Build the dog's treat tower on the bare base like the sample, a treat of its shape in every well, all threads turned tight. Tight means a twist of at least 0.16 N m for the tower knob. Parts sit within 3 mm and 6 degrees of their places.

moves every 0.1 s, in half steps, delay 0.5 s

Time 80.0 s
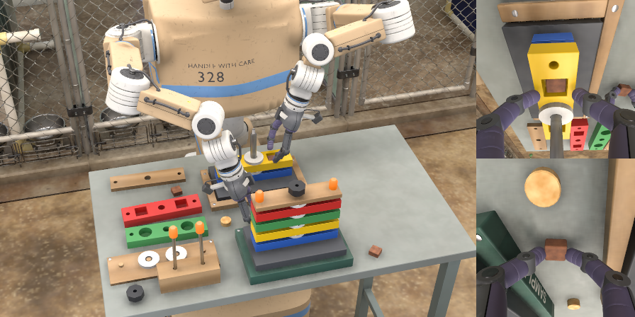C540 R506822580534594499504500600020t500481646i500518646e433740601 L520803619466594492522500402036t500527646i500474646e592721645

R498498502
hold
hold
R498498504
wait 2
L501490492t500503500i500497500e498494502
L503486478e496492502
L504488464e492498497
L505494460e491504493
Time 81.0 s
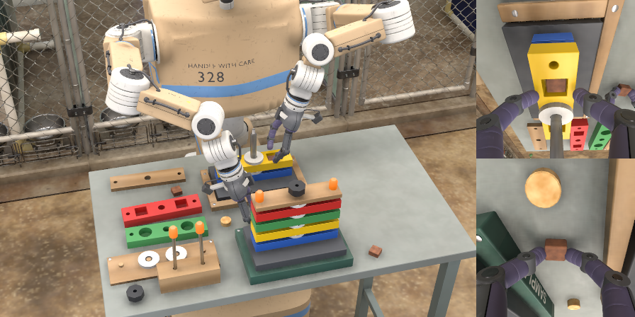C540 R506822580534594499504500600020t500481646i500518646e433740601 L520803619466594492522500402037t500528646i500473646e592721645

L503496474
hold
hold
hold
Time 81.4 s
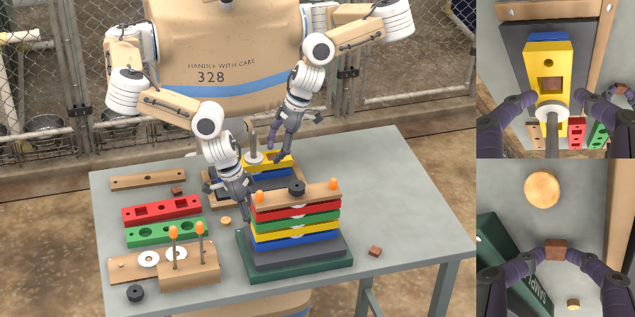C540 R506822580534594499504500600020t500481646i500518646e433740601 L520801617466594492522500402041t500530646i500472646e591720646

L500508500
L500516500
L500518500
L500512502
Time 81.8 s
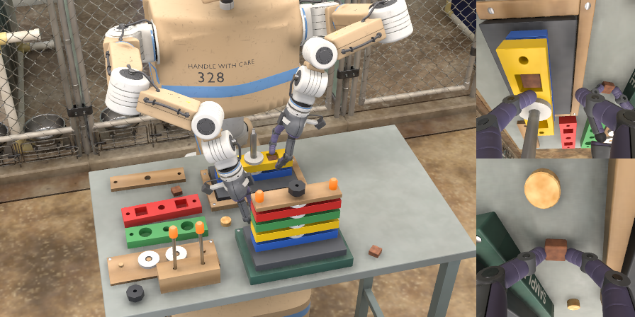C540 R506822580534594499504500600020t500481646i500518646e433740601 L521801611466594493522500402043t500531646i500470646e590720645

L498508502
L498504504
Li500499501
hold
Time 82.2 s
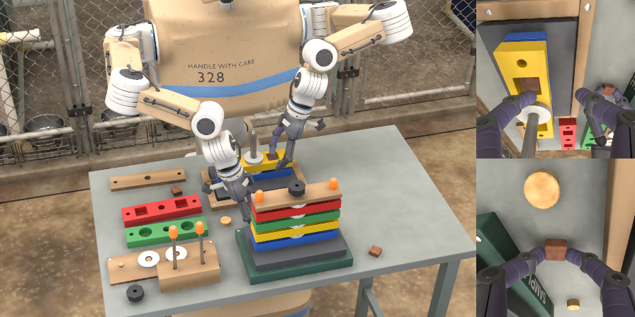C540 R506822580534594499504500600020t500481646i500518646e433740601 L521803611466594492522500402043t500531646i500470646e590722644

L502500502
L504502502i500498501
L504502502498498500500i500497501
L503502504
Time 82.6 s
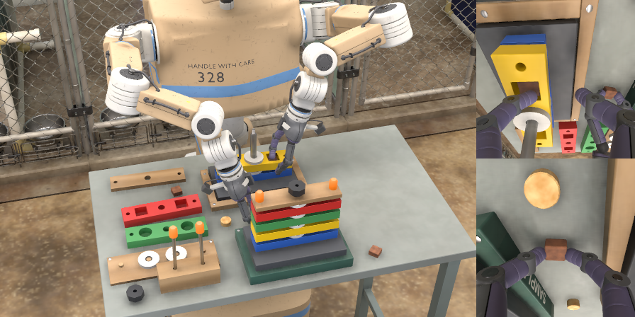C540 R506822580534594499504500600020t500481646i500518646e433740601 L521805611466594493522500402042t500531646i500471646e590723644

Li500497502
hold
L500498502
L500492502
L500482504i500497501
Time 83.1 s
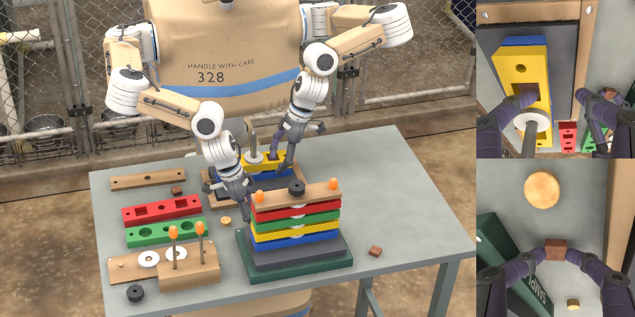C540 R506822580534594499504500600020t500481646i500518646e433740601 L521805611466594492523500403043t500531646i500471646e591723644

L497474508
L494480519i500500499
L492492531i500502499
L490500537
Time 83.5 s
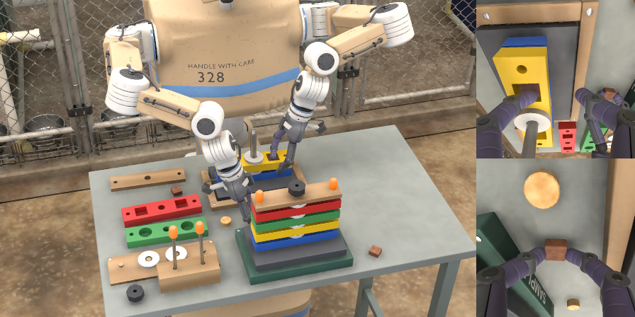C540 R506822580534594499504500600020t500481646i500518646e433740601 L522805611466594492523500403043t500531646i500471647e591723644

L490502537
L493500523
L497498512
hold
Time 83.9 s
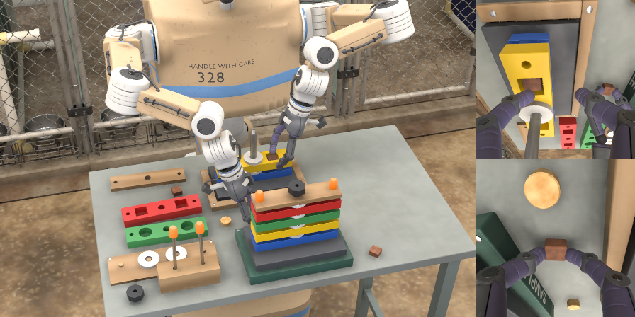C540 R506822580534594499504500600020t500481646i500518646e433740601 L521801613466594492523500403046t500531646i500468648e591721645

hold
L499494488
L501492474
L504494464e491500495
